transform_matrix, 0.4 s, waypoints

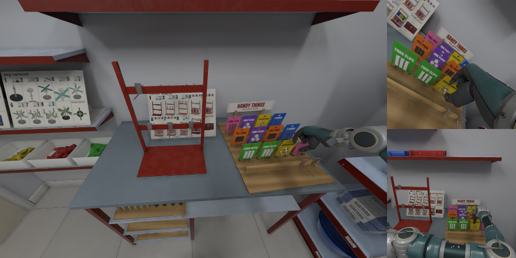R 454 -530 165, 21 0 -98, 98 -3 21, 15, tips 15 26 124, 15 68 125, 6 44 74, -10 40 66, -21 39 59. Base. Camera 136 -20 572, 77 -12 -62, -16 -99 0
matrix: 0.026 0.977 0.213 0.454 1.000 -0.027 -0.001 -0.530 0.004 0.213 -0.977 0.165; gripper: 0.015; thumb: 0.015 0.026 0.124; index: 0.015 0.068 0.125; middle: 0.006 0.044 0.074; ring: -0.010 0.040 0.066; little: -0.021 0.039 0.059
base: 0.000 0.000 0.000

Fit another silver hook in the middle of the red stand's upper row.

matrix: 0.027 0.976 0.214 0.438 1.000 -0.027 -0.004 -0.602 0.002 0.214 -0.977 0.105; gripper: 0.014; index: 0.015 0.067 0.125
